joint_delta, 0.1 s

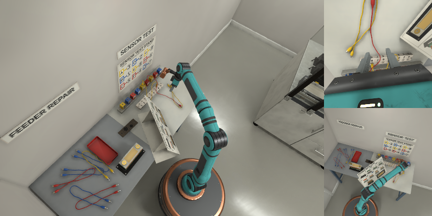R joints 32 10 81 12 90 -50, 676 -335 146, 8 19 -98, -31 94 15, 44. Camera 302 538 1339, 22 -48 -85, -77 -62 15

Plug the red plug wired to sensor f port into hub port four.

R473498528350566619500
